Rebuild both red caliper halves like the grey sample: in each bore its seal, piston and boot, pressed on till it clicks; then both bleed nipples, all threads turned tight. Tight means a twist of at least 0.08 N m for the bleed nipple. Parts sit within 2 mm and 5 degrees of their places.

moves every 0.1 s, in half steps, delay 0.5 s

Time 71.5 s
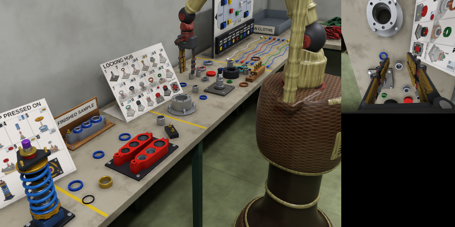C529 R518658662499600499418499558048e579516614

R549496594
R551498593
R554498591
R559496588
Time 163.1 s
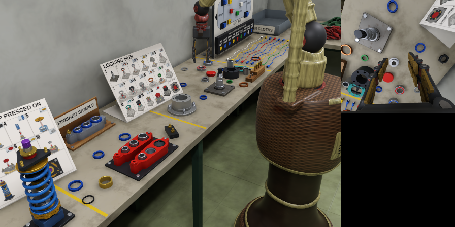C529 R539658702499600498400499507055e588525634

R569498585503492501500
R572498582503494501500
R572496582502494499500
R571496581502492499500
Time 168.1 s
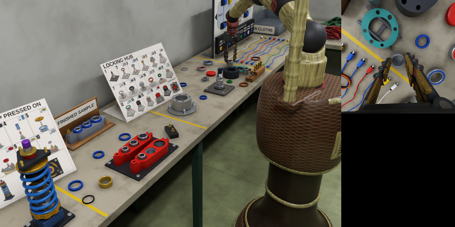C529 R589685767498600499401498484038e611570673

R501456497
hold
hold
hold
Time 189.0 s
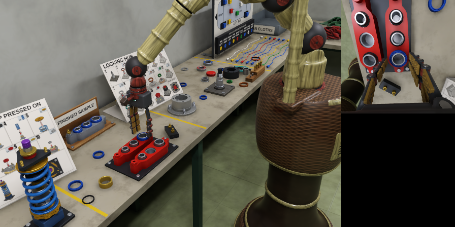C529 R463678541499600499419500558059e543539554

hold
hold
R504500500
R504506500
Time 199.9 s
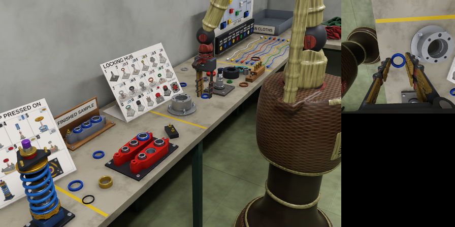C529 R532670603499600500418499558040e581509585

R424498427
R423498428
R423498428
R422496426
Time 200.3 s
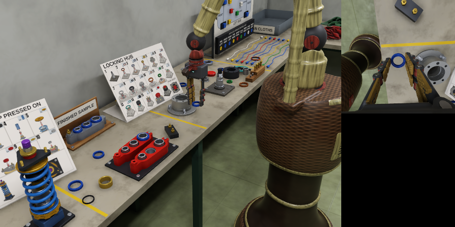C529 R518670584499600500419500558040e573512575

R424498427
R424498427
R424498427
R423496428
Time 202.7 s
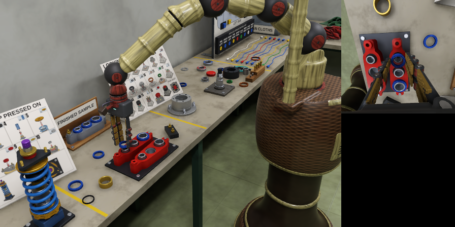C529 R448677518498600498419500558040e537553543

R503502498
R503504498
R506506499
R504508500
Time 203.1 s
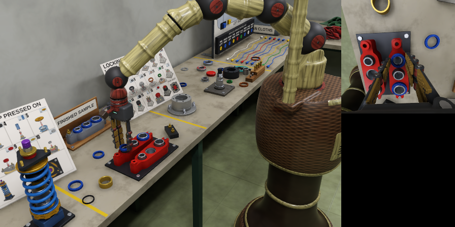C529 R447679518498600499419499558040e536554542

R503508501
R503500501
hold
Re485510495
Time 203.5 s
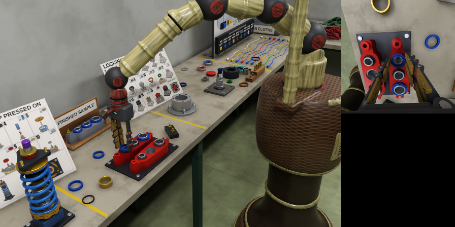C529 R447679518498600499418499558040e536554542

hold
hold
R503494501500500500510
R503494501500500500507
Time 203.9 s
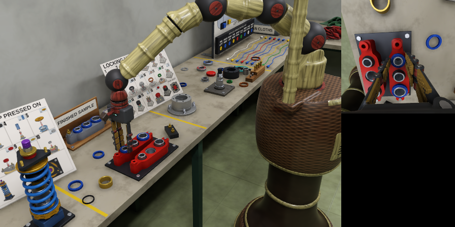C529 R448681518498600499419499558040e536555542

hold
hold
hold
hold
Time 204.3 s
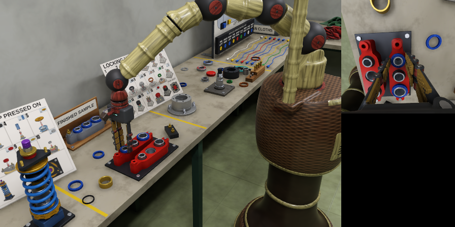C529 R448681518498600499419499558040e536554542

R503494498
R504486500
R503478501502500499500
R503480501
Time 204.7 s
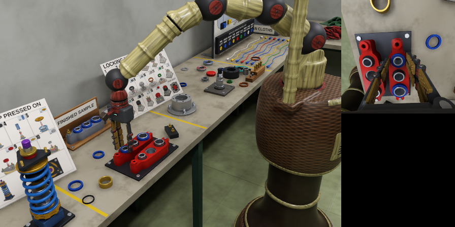C529 R448681518498600499419499558047e536554542

hold
hold
R503496501500500500483
hold
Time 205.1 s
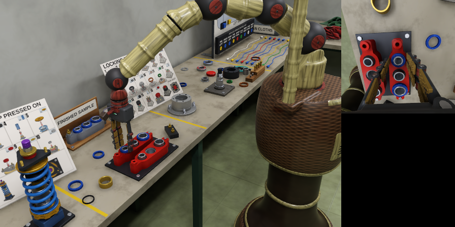C529 R448679518499600499419499558047e536553542

hold
hold
hold
hold
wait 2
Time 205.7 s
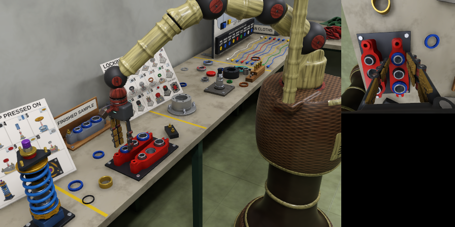C529 R448678518499600500419499558047e536553542

hold
R503500501
R503506501
R504510500
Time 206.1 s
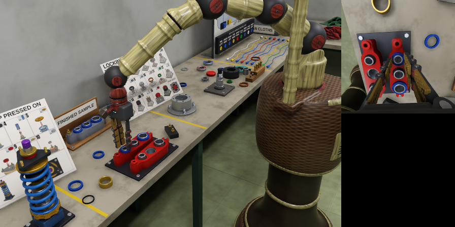C529 R448678518499600500419499558030e536553542

R504510500
R504516500
R504522500
R504528500
R504534500
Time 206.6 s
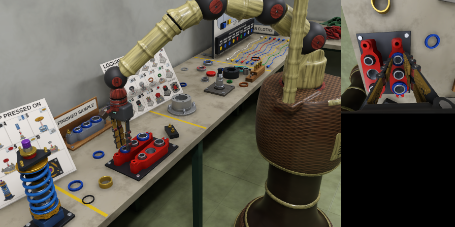C529 R448679518499600500419499558030e536554542

hold
R504530500500500500504
R504512500
R504490500501500502517
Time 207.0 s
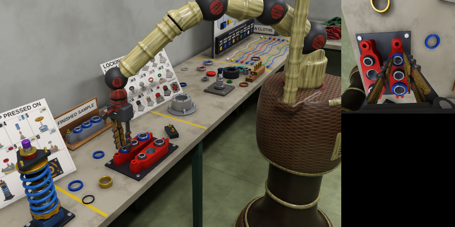C529 R447679518498600499419499558030e535555542

R504468500501500502500
R504452500
R507458500
hold
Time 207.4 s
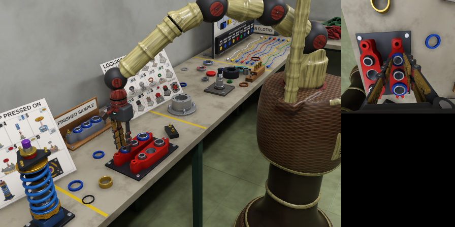C529 R447680518499600499419500558030e535556542

hold
hold
hold
hold
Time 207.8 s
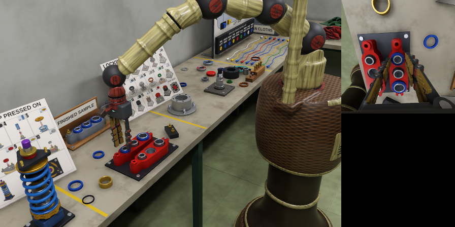C529 R447674518499600500419499558048e537550542

hold
hold
hold
R504496500
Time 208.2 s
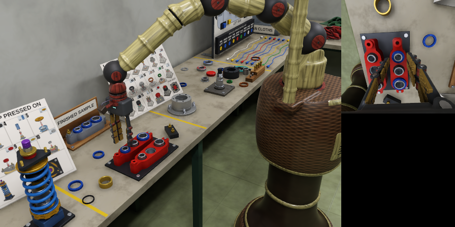C529 R447673518499600500419499558048e537551542

hold
hold
R503494501
hold
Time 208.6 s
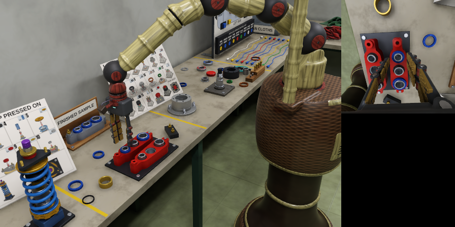C529 R448673518499600500419499558048e537550542

R503490501500500500513
R506466499
R512438497500498500500
R534424491500496500500
R560430491500496500500
R573456519
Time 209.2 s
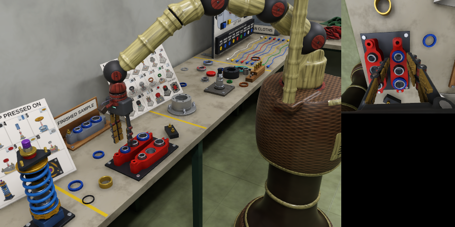C529 R448673518499600500419499558048e537550542

R575482553500498500500
R565498582499496498500
R552498595501496497500
R543498600501496497500
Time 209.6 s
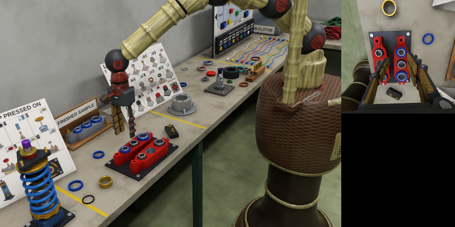C529 R454659517499600500417499556058e545538543

R540496600
R540496602502496499500
R540496602
R537496602502496499500
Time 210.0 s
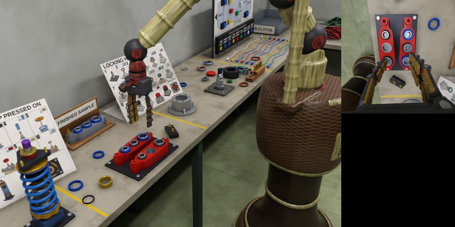C529 R468658532498600499416499554061e553526551

R537496602
R537496602500498500500
R537496602500496500500
R537496602503496501500
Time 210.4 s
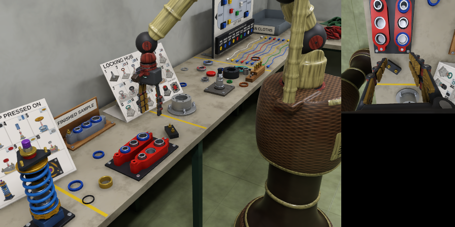C529 R476658555499600499415499552061e558520562

R536496600503496501500
R536496600
R537498602502498499500
R537496602502496499500
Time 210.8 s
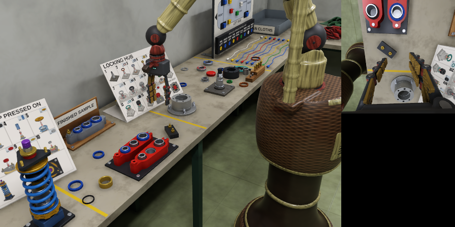C529 R484658577499600498413500550061e562517573

R537496602502496499500
R537496602
R537498602502496499500
R536498600
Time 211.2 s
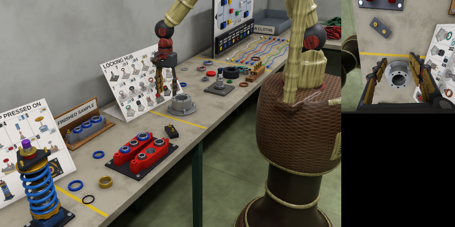C529 R491658600498600499412499548061e566515584

R536496600502496499500
R537496602
R537496602501496502500
R537496602
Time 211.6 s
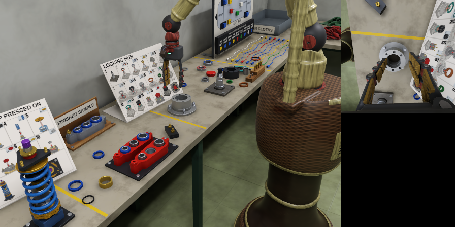C529 R499658622499600499411500545061e570515594

R537496602503498501500
R534496601502496499500
R534496601502496499500
R533496602
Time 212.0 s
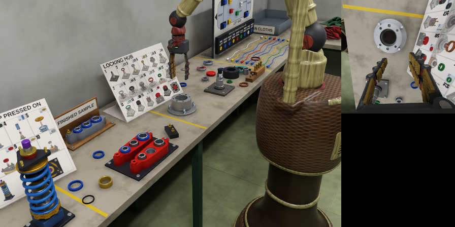C529 R507658644499600499410500543061e574516605

R528498603503498501500
R517496604503496501500
R504500601502496499500
R474516580502496499500
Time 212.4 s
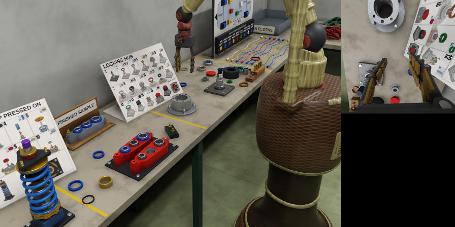C529 R514658667499600499409500541061e577520617

R447538551
R454568524503496501500
R475588506
R494588499501496502500
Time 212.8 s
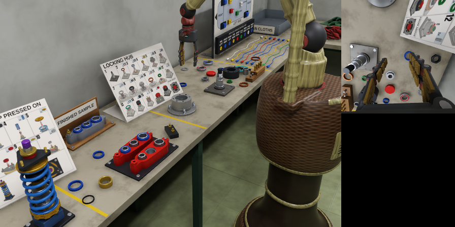C529 R518658690499600499408500539061e577526628

R501570497
R502544496
R501520497
R502504499
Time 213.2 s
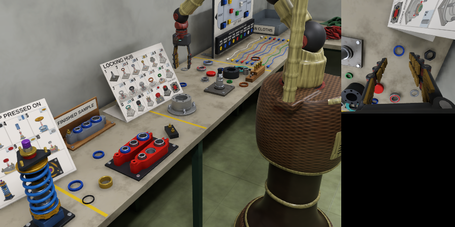C529 R509672698500600499407500536061e569541636

hold
hold
hold
R503526498
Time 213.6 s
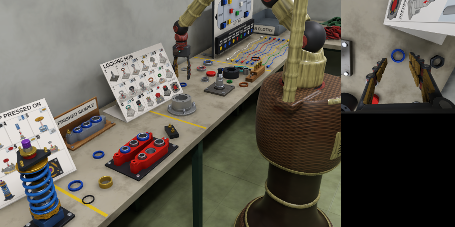C529 R509683698499600499406500535061e567548638

R504550500
R506546499
R503520501
hold
hold
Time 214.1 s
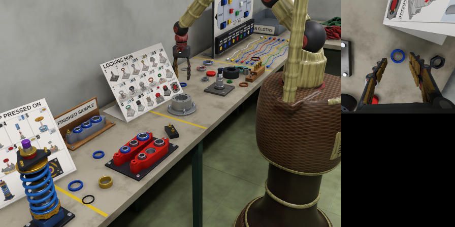C529 R509684698499600500406499535061e567549639

hold
R502498499500500500479
hold
R503496501
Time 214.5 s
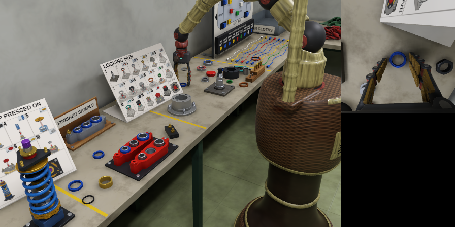C529 R509693698499600499406500535061e565554640

hold
hold
hold
hold
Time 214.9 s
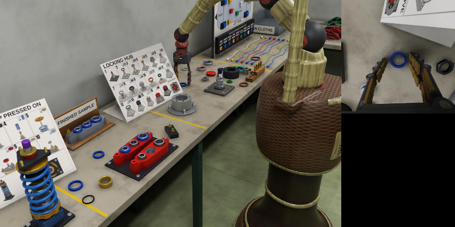C529 R509692697499600499406500535061e565554640

hold
hold
hold
hold
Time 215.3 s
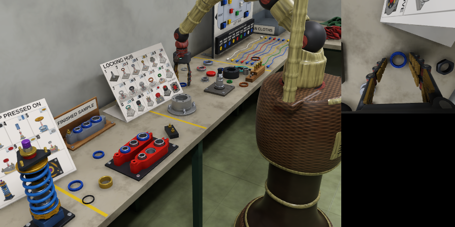C529 R509692697499600499406499535061e565554640

hold
R502496499500500500493
hold
R502494499
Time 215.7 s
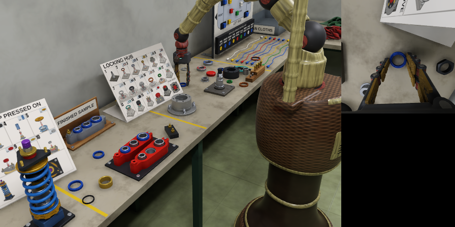C529 R509692697499600499406500535047e565554640

R503484501
R503472501
R503454501
R503444498
R502458499
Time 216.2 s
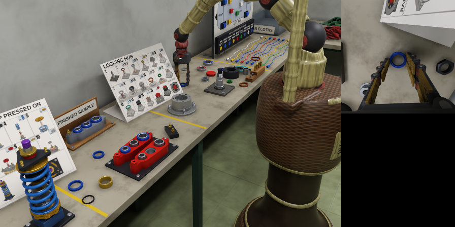C529 R509692697499600499406500535046e565554640

R503484498
hold
hold
Re494502509
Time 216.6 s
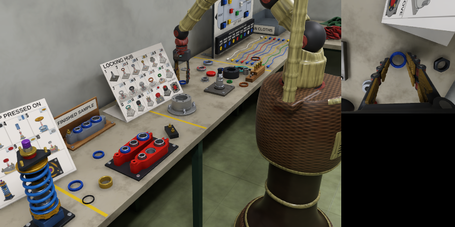C529 R509685698499600500406499535046e567548638

hold
R502480499
R503454498
R505422497501502502500
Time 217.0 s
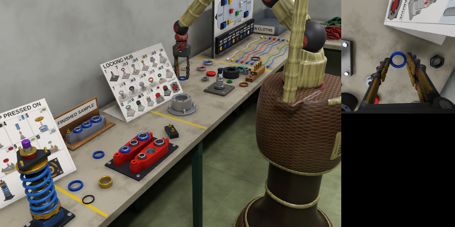C529 R509682698499600499406500535046e567547638

R510400489500504500500
R522404467
R537426442497504499500
R550454422
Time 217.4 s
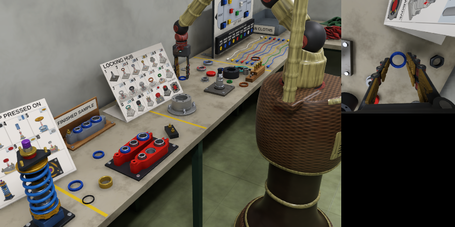C529 R509680697499600499406500535046e568544637

R556478411499504498500
R560494407499504498500
R559498405497504499500
R556496404497504499500
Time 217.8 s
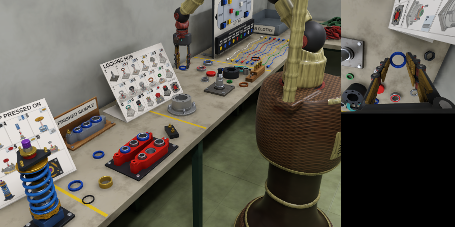C529 R512661693499600500407499537046e575528629

R553496404
R544498400499504498500
R532498396
R516498393497504499500
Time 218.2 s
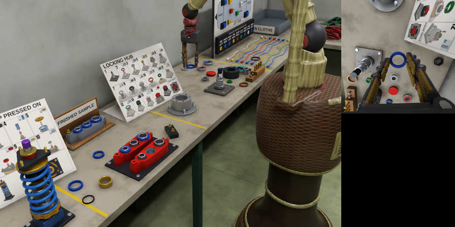C529 R524657673499600500408499540046e582516617

R500498394
R481496397498504501500
R466496399
R455498403497504499500
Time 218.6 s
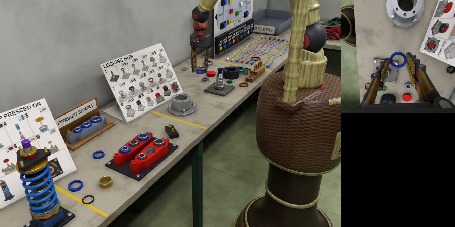C529 R533657651499600500409499542046e588508605

R442496409
R435496413498504501500
R433496414
R435498413497504502500
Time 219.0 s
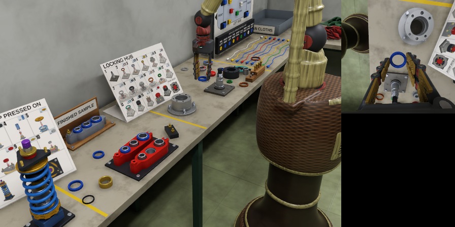C529 R532657628499600500411499545046e588505594

R433496414
R433496414498504501500
R430496414499504503500
R430496414499504503500
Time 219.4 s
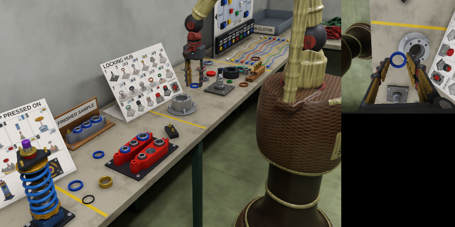C529 R519657609500600500412500547046e581507586

R433496414498504501500
R433496414
R433496414497504502500
R433496414
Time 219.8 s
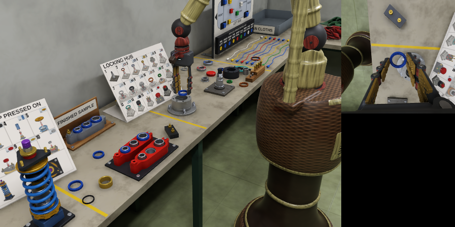C529 R504657590500600500413500550046e573510577

R433496414499504503500
R435496413
R435496413498504501500
R434498416
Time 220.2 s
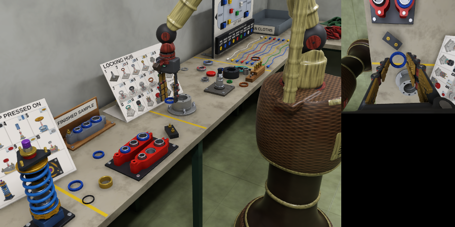C529 R489657571500600500414500552046e564515569

R434502416498504501500
R439516420499504503500
R447540429
R464560449498502504500
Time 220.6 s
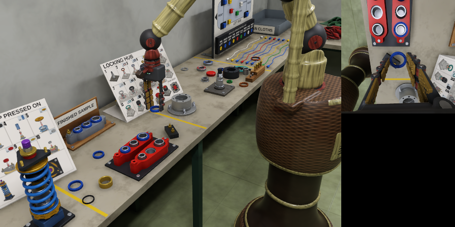C529 R474657552499600500416499554046e555522560

R483568473497504502500
R496554493
R501530502
R504508502
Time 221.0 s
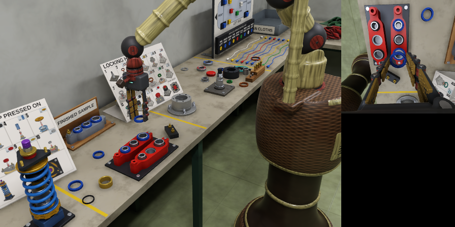C529 R459660534499600500417500556046e546534551

R506500501501500502500
hold
hold
hold
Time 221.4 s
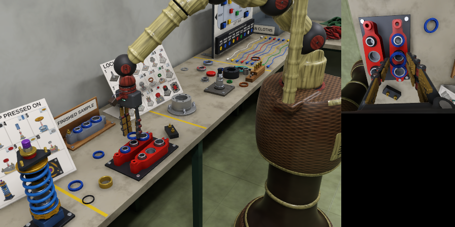C529 R455674529499600498418500558046e541543548

R501506502
R501516502
R503518501
R503512501
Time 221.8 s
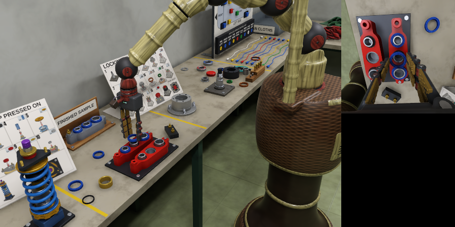C529 R456675529498600499418499558046e541543548

R503504501
R502500499
R503500498
hold
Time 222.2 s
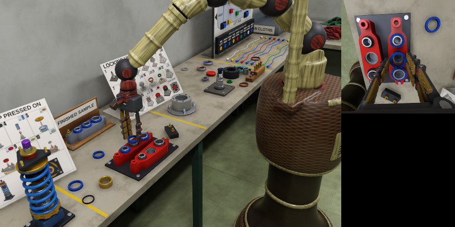C529 R455677529498600499418500558046e540545548

R504500500
hold
R504500500
R503500501
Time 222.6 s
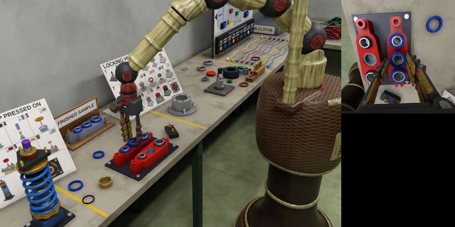C529 R455679529498600499418500558046e539546548

R503500501
hold
hold
hold
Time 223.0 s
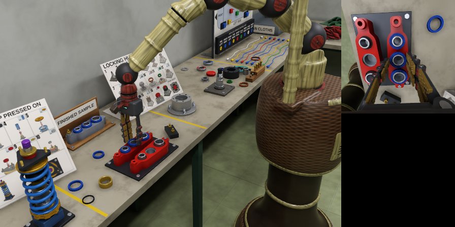C529 R455680529498600499418499558046e539546548

R503496501500500500510
R503496501502500499507
hold
R503496498501500502500
